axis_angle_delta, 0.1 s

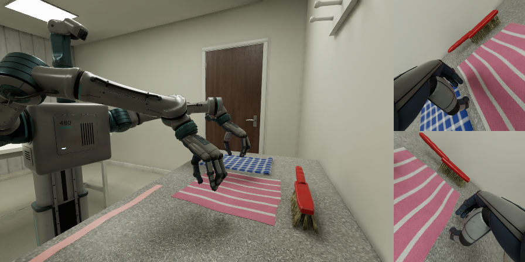R 631 114 990, -1 0 -100, 99 12 -1, 34, tips 15 23 121, 21 71 123, 4 73 122, -12 76 120, -28 79 107. L 594 395 1003, -1 0 -100, -99 -13 1, 34, tips 16 -23 121, 21 -71 122, 4 -73 122, -12 -76 120, -27 -78 107. Camera 878 -296 1193, -57 81 -13, 82 57 0

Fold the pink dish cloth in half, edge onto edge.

right position: 1.1 1.0 -1.8; rotation: 0.41 -0.78 -0.48 0.8; gripper: 4.0; thumb: -0.1 -0.3 0.0; index: 0.0 0.4 0.1; middle: 0.0 0.2 0.1; ring: 0.0 0.1 0.0; little: 0.0 -0.1 0.0
left position: 1.4 -0.1 -3.0; rotation: -0.02 -0.15 -0.99 0.5; gripper: 3.9; thumb: -0.1 0.3 0.0; index: 0.0 -0.4 0.1; middle: 0.0 -0.2 0.1; ring: 0.0 0.0 0.0; little: 0.0 0.0 0.0
